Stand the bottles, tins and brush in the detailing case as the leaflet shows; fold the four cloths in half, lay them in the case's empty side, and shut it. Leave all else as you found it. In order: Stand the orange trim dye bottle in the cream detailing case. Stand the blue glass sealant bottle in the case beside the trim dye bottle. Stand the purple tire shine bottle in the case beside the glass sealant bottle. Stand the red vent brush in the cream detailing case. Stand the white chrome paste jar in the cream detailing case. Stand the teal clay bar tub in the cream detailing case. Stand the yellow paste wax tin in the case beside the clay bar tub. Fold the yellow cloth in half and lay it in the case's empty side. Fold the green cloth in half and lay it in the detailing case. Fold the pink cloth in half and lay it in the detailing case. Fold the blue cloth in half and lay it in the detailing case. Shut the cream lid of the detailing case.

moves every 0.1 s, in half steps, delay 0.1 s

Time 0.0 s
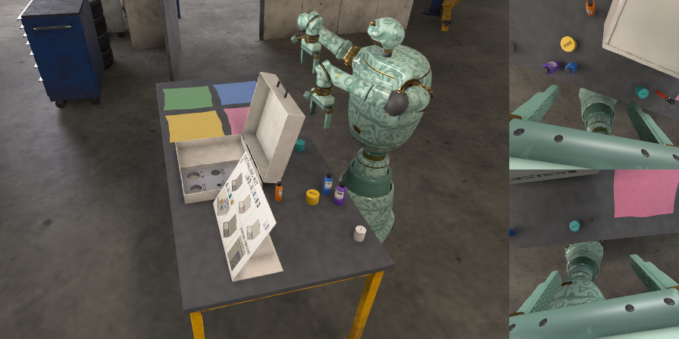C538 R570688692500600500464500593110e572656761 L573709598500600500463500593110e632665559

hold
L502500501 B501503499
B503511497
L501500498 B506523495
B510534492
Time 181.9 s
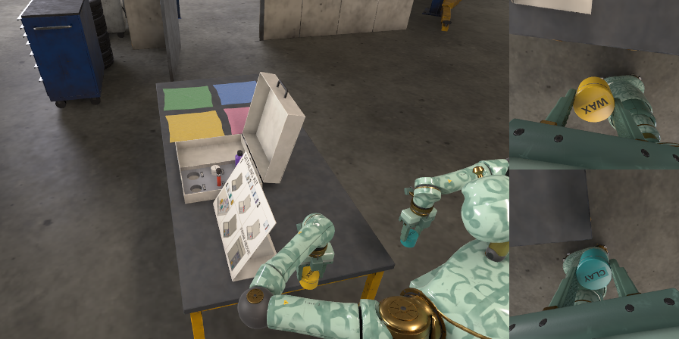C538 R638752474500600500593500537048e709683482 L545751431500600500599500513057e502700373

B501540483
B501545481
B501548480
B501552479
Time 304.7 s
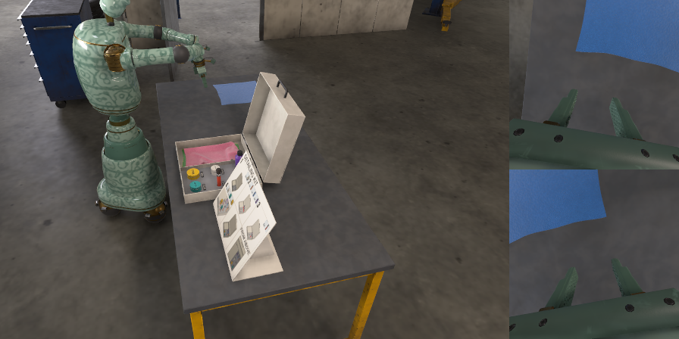C538 R433761794518598505523500403055e410687724 L421764841518598505524500403053e350709875

R567548521503498488500 L565546520503498488500
R571552522504500487500 L569548521502498486500
R569554521504500487500 L567548521502500484500
R565552520504500487500 L563548520504500487500
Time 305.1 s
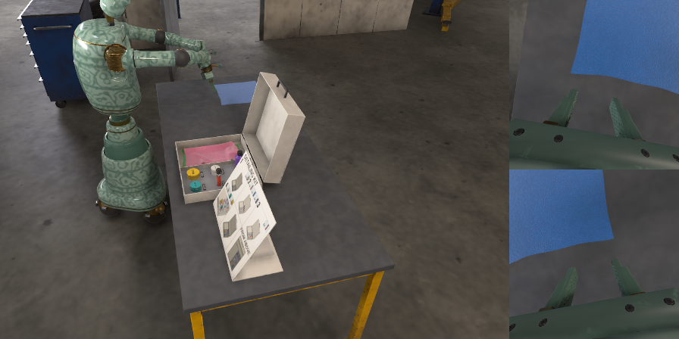C538 R447772799526596507524500403055e408696732 L435774845526596506524500403053e354715867

R557552518503498488500 L553548517503500488500
R548552513503498490500 L542548512503500488500
R535548510502500492500 L531546509
R523542508502500492500 L521540506502500494500
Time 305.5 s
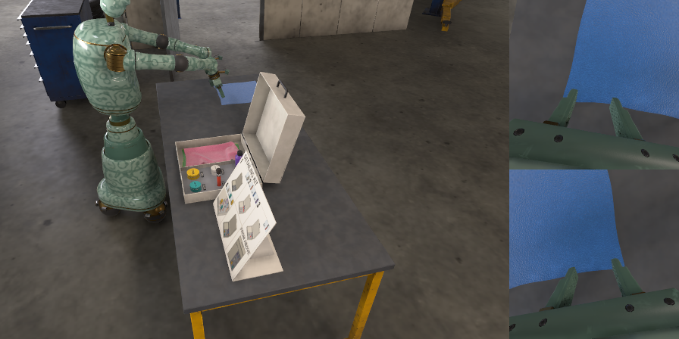C538 R457782802532595508525500403055e404704739 L444783848532594508524500403053e358718860

R513532504 L512530501
R506520502 L506518500
L502508501
R500502500
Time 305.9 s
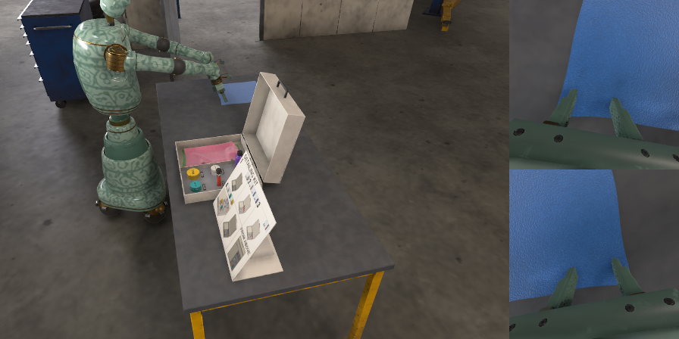C538 R461789802534593509525500403055e399711745 L448790849534594509524500403053e360720853

hold
hold
hold
L500500500
R500502500
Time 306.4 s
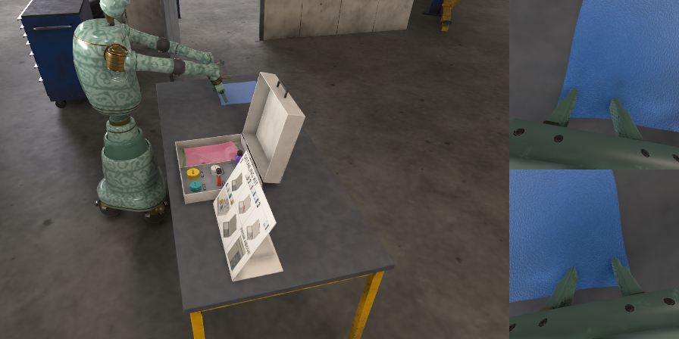C538 R461790803535593509525500403055e399711745 L448790849535593509524500403053e360720853

L500502500
R499502502 L500502500
R500504500500500500497 L500504500
R498502499500500500508
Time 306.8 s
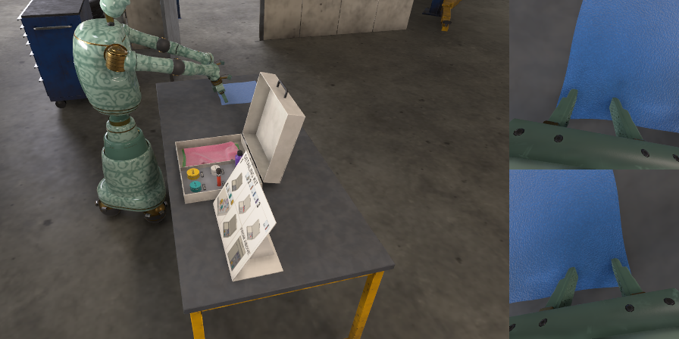C538 R461790803535593509525500403054e398712746 L448791849535593509524500403053e360720852

R494502498 L496504499
R488504497499500502500 L490504497
R477504494499500504500 L478506496499500502500
R465508490498500506500 L465508492498500506500
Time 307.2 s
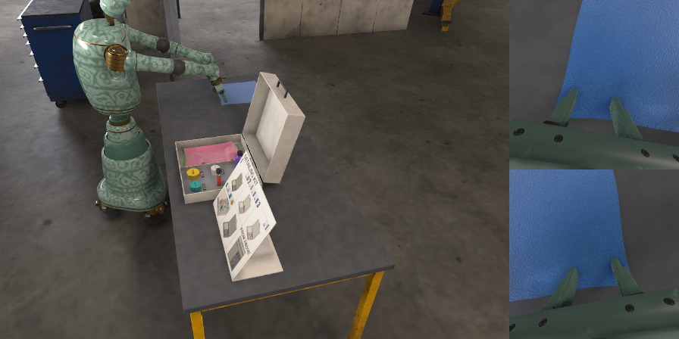C538 R459790802534594509525500403053e400711744 L447791848535593509524500403053e359721855

R452510487498502508500 L453510489498500508500
R440514485497502510500 L444514486497500510500
R434518484497500510500 L438518485497500510500
R430520483497500512500 L434522484497498512500
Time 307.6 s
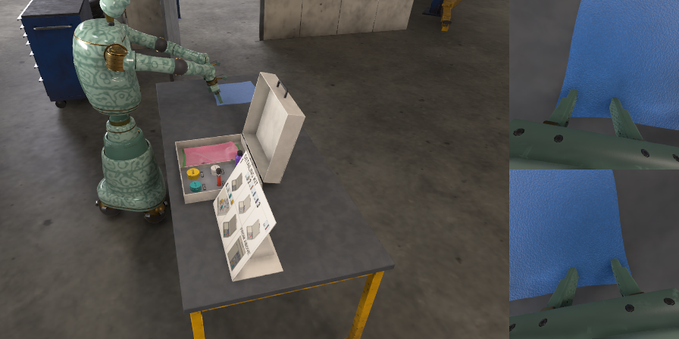C538 R450790800532594508525500403053e404707737 L437791846531595508524500403053e353723862

R426522482496500513500 L430524485497498512500
R424524481496500513500 L428526484496500513500
R422524480496500515500 L424526483496500513500
R421524478496502515500 L422528480496500515500
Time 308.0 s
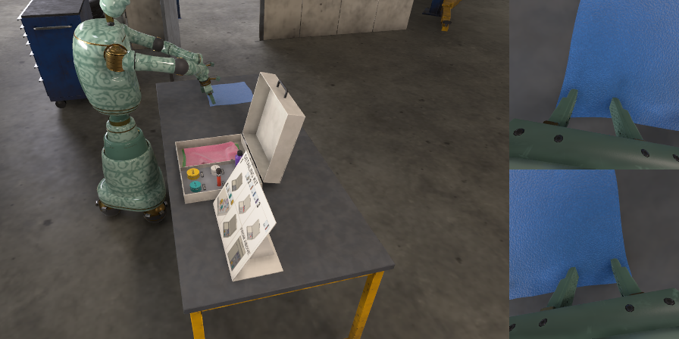C538 R440790798528596508525500403053e406705732 L427791843528596507525500403053e348724868

R419524477496502515500 L422528480496500515500
R419524477496502515500 L420526482496500515500
R417522477495500517500 L420526482496500515500
R417522477493500517500 L420526482496500515500
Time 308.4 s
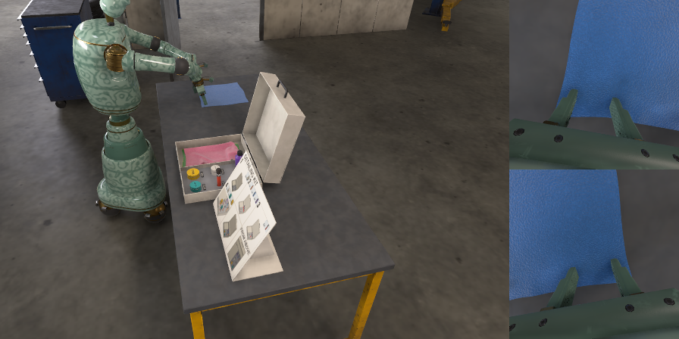C538 R425790794522597506525500403053e408703727 L413791840523597506525500403053e341726875

R419520477496500515500 L420524480495500517500
R419520477496500515500 L419524479495500517500
R419518477494502515500 L419522479496500515500
R419516477494502513500 L419520479496500515500
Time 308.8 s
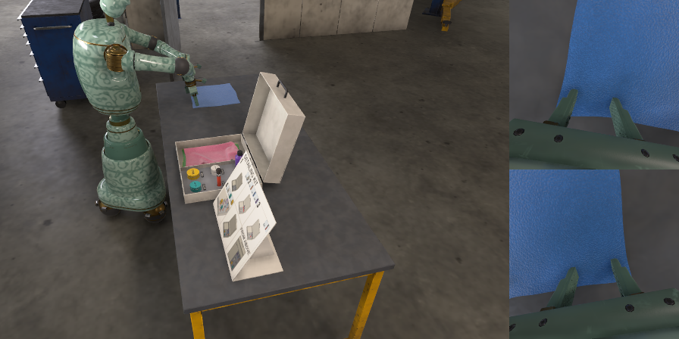C538 R414791791516599504525500403053e408702725 L402791837517598504525500403053e337726878

R421514478496500513500 L420518482496498515500
R423514477496500513500 L422518480496498515500
R425512477494500513500 L424516481496500513500
R425510479494500513500 L422514480496500513500
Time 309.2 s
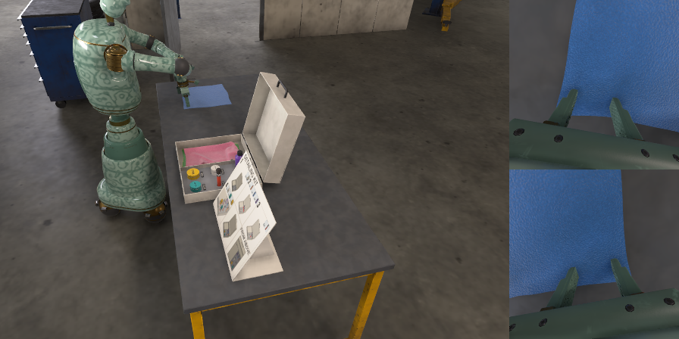C538 R400791788510599503524500403053e409702724 L388791833511599503525500403053e332726882

R427508480497500512500 L424512481496500513500
R431508479497500512500 L428510482496500513500
R443506482495500509500 L440510485497500512500
R452506485496500507500 L449508488
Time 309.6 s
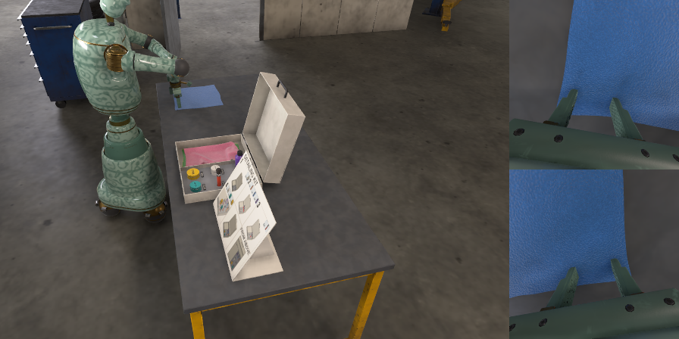C538 R386791784503600501524500403053e408703724 L374792830504600501525500403053e327726885

R466504488498500506500 L463506492498500506500
R475504491 L475506493498500506500
L485506496
hold
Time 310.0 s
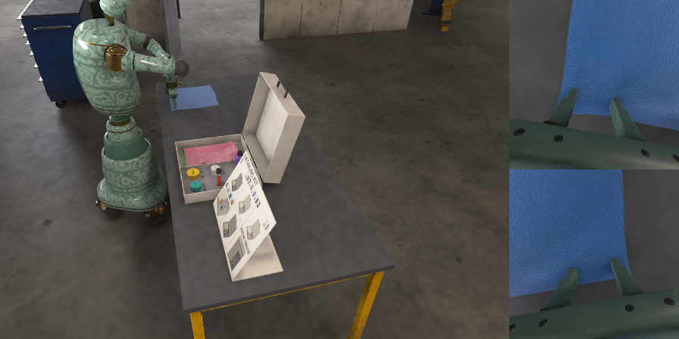C538 R382791783501600501524500403053e408704724 L370792829501600500525500403053e326726886

hold
L494506498
hold
R495498496498500501500 L496500499
R495488496 L498492499
R498478499499500502500 L508478502499500502500
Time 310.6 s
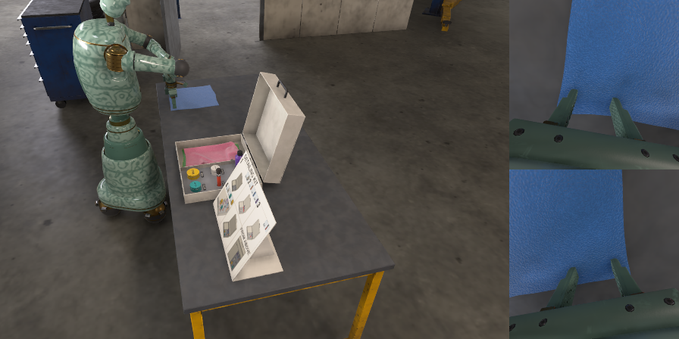C538 R381790783501600500524500403053e408703724 L369791829500600500525500403053e326726886

R500472500499500504500 L522466504499500502500
R500478500 L542466506
R499484502 L560472508
R499490504 L573480506
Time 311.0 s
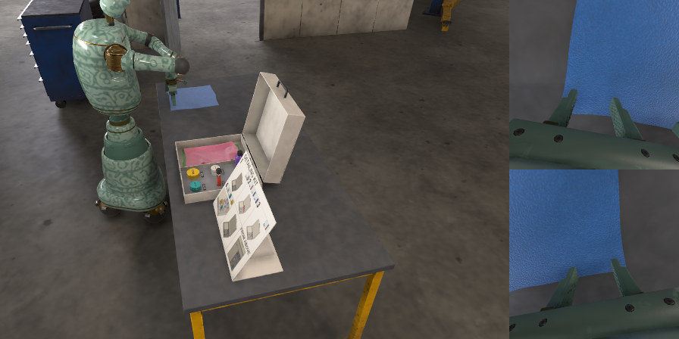C538 R381785783499600499524499403053e409700723 L377785830500600500525500403053e331722885

R499492502 L578488503
R501494502 L582492498
R501494504 L583494494500500500500
R499494510 L583496492
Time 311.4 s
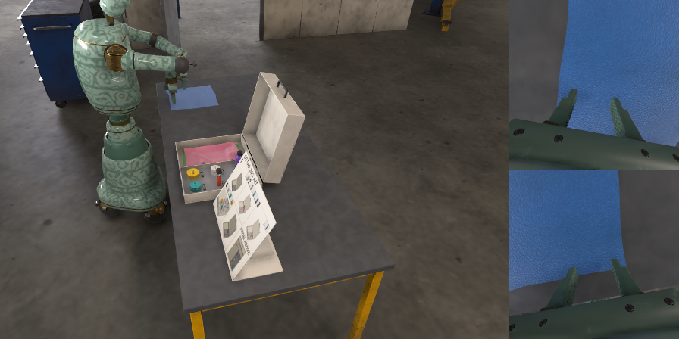C538 R381784784499600499524499403053e409699724 L395783830499600500525500403053e342720878

R500494516 L581498492
R500496531 L582500490
R499498548 L581502485
R498500558 L575508477
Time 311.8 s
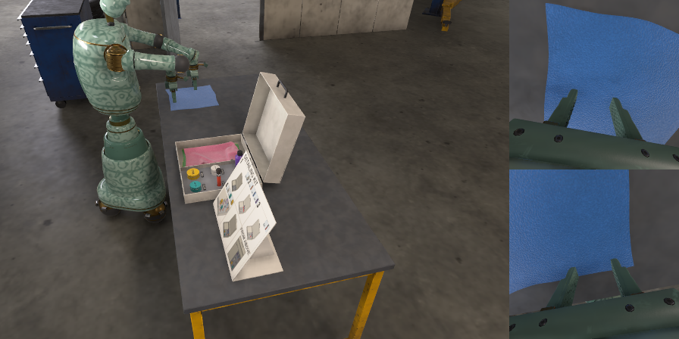C538 R381783790499600499524499403053e408699729 L412783828498600499525500403053e352720866

R501504563 L571514470
R504512561 L562520465
R503520557 L551524466
R502528544 L536530475
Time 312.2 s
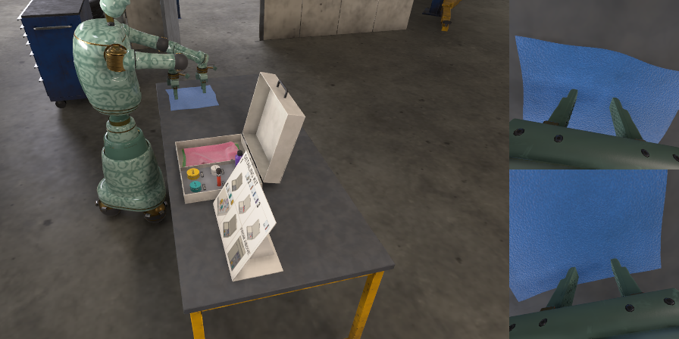C538 R382785802499600499524499403053e405701738 L424786822498600499525500403053e359720854

R502532530 L521532485
R500526515 L508528492
R500518506 L503518497
L501508498
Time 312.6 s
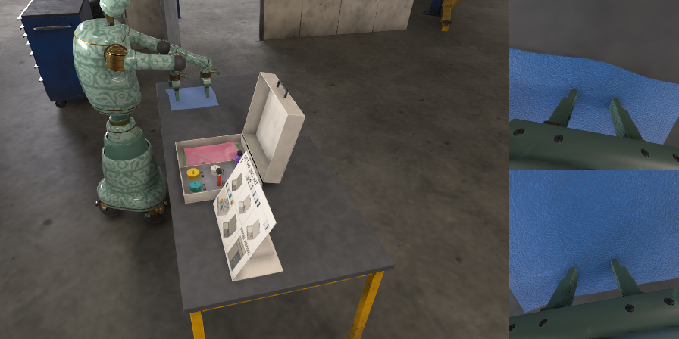C538 R382791807499600499524499403053e401706744 L428792819499600500525500403053e363721843

hold
hold
R500504500
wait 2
L501506498
R500504500500500500493 L501506498500500500493
